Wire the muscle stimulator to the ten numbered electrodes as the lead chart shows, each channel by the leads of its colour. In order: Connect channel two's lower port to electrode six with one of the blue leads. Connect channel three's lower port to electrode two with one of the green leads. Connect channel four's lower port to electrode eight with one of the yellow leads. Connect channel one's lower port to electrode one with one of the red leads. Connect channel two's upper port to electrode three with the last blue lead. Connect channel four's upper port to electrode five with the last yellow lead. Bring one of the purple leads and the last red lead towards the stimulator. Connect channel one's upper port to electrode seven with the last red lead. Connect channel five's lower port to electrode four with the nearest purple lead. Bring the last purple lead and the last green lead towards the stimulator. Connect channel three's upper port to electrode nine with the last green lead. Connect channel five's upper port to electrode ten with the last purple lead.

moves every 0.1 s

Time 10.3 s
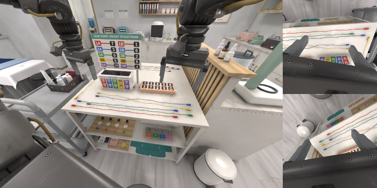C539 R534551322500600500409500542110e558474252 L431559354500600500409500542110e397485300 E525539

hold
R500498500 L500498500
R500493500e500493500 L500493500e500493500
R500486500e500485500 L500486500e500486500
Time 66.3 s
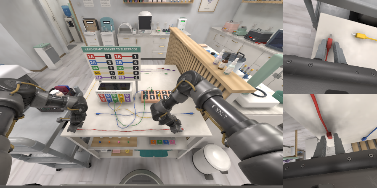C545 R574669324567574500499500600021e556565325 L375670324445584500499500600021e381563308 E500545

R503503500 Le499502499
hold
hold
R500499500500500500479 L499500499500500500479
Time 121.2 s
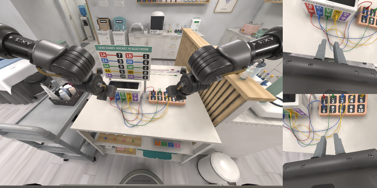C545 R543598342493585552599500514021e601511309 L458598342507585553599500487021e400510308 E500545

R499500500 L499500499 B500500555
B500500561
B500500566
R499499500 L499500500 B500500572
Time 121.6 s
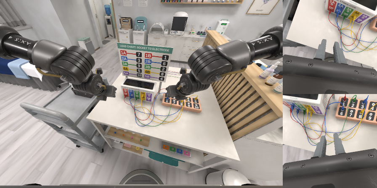C545 R543598342493585552599500514021e601511309 L458598342507585553599500487021e400510308 E500545

B500500575
B500500577
B500500580
R500500499 L500499499500499500500 B500500582
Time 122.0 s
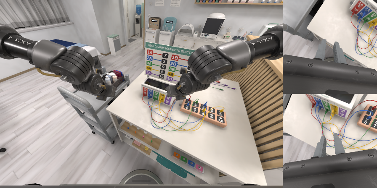C545 R543598342493585552599500514021e601511309 L457598342507585553599500487021e400510308 E500545

B500500581
B500500583
B500500582
B500500580
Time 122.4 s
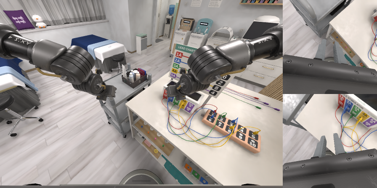C545 R543598342493585552599500514021e601511309 L457598342506585553599500488021e400510308 E500545

B500500579
B500500575
B500500570
B500500566
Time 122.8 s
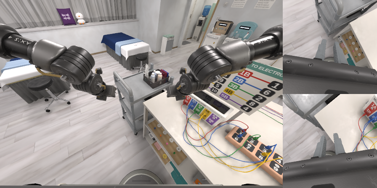C545 R543598342493585552599500514021e601511309 L457598342507585553599500487021e401510308 E500545

B500500561
B500500556
L501500500 B500500550
B500500542
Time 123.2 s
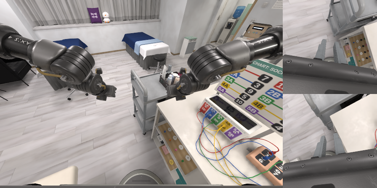C545 R543598342493585552599500514021e601511309 L458598342507585553599500488021e401510308 E500545

R502500499 B500500535
B500500528
B500500520
L502500500500501500500 B500500512
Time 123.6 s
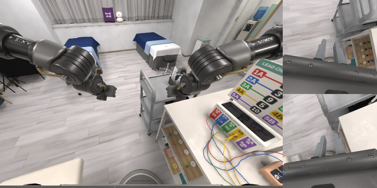C545 R543598342493585552599500514021e602511309 L458598342507585553599500487021e401510308 E500545

R501500500 L502500500
hold
hold
hold
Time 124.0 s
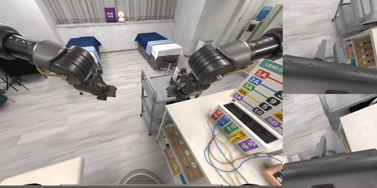C545 R543598342493585552599500514021e601511309 L458598342507585553599500487021e400510308 E500545

hold
hold
B501500501
B505500505
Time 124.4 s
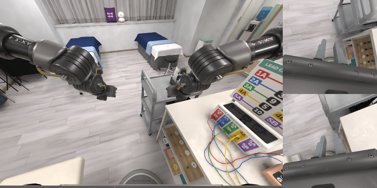C545 R543598342493585552599500514021e602511309 L458598342507585553599500487021e400510308 E500545

B512500511
B520500519
B528501527
R498502504 B537501535
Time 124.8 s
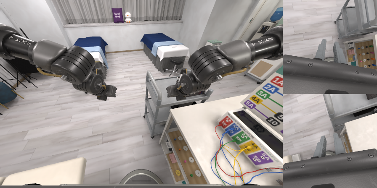C545 R543598342492585553599500514021e602511306 L458598342507585553599500487021e401510308 E500545

L497502503 B543502540
B549502546
B554502550
R499499500 B560503555
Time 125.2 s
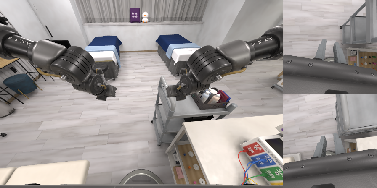C545 R543598342493585552599500514021e603511304 L457598342507585553599500487021e402510308 E500545

B563503559
B567504562
L498501501 B569504564
B570504564
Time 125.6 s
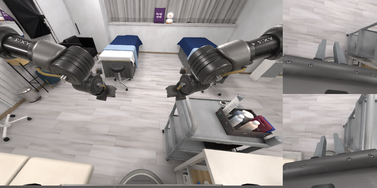C545 R543598342492585552599500514021e603511303 L457598342507585553599500487021e402510306 E500545

B569504563
R499499498 B568504565
B565504561
B563504558
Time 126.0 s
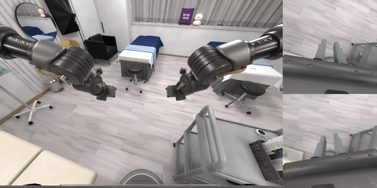C545 R543598342493585552599500514021e603511303 L457598342507585553599500487021e402510307 E500545

B560504555
B554503549
B549503543
L501498497 B543502538
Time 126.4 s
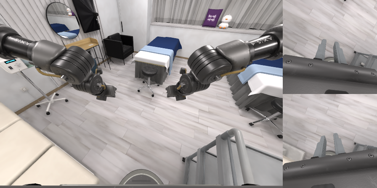C545 R543598342493585552599500514021e603511304 L458598342507585552599500487021e401510306 E500545

B535502531
B528501525
R501499497 B520501518
R502499497 L502499498 B511501511
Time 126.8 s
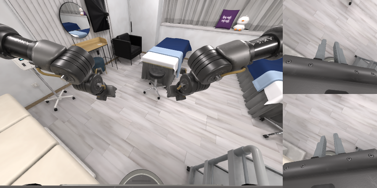C545 R543598342493585552599500514021e602511307 L458598342507585552599500487021e401510307 E500545

B504501505
B502501500
B505501498
B508501496
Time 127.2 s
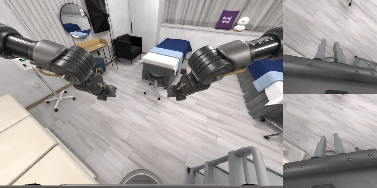C545 R543598342493585553599500514021e601511310 L458598342507584553599500487021e400510309 E500545

B511501492
B515501488
B519500485
B522500481
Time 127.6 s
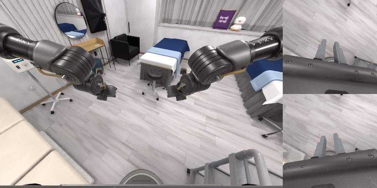C545 R543598342493585552599500514021e601511308 L458598342507585553599500487021e400510307 E500545

B525500479
B527500476
R500500501 B531500473
B534499471
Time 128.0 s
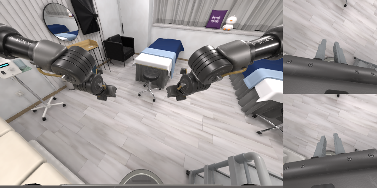C545 R543598342493585552599500514021e601511308 L458598342507585553599500487021e400510306 E500545

B536499468
B539499467
B543498466
B546498463
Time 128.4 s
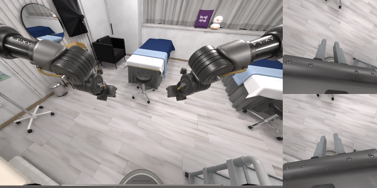C545 R543598342493585552599500514021e600511308 L458598342507585553599500487021e399510305 E500545

B548498463
R501501502 L501501502 B550497463
B553497461
B554497462
